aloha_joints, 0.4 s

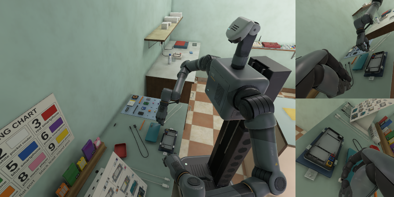R joints 16 64 -56 132 41 -45 9, 400 -97 865, -1 -1 -100, 50 86 -1, 0, tips 17 36 108, 24 53 109, 6 45 63, -14 42 57. L joints -11 39 16 99 -78 87 104, 408 284 981, 8 -43 -90, -34 84 -43, 0, tips 16 -41 123, 24 -52 125, 6 -51 124, -13 -52 121. Torso joints 717. Base. Camera 530 687 1687, -3 -80 -60, -100 6 -3
[-0.196, 0.675, 0.284, 1.728, -1.355, 1.513, 1.823, 0.00, 0.016, -0.041, 0.123, 0.024, -0.052, 0.125, 0.006, -0.051, 0.124, -0.013, -0.052, 0.121, 0.284, 1.116, -0.971, 2.305, 0.715, -0.793, 0.155, 0.00, 0.017, 0.036, 0.108, 0.024, 0.053, 0.109, 0.006, 0.045, 0.063, -0.014, 0.042, 0.057, 0.717, 0.000, 0.000, 0.000]

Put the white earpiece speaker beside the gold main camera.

[-0.196, 0.675, 0.284, 1.728, -1.356, 1.512, 1.823, 0.00, 0.016, -0.044, 0.122, 0.024, -0.050, 0.124, 0.006, -0.050, 0.124, -0.013, -0.052, 0.121, 0.176, 0.939, -1.043, 2.355, 0.367, -0.946, 0.372, 0.00, 0.018, 0.042, 0.105, 0.023, 0.047, 0.106, 0.006, 0.045, 0.063, -0.013, 0.043, 0.056, 0.717, 0.000, 0.000, 0.000]
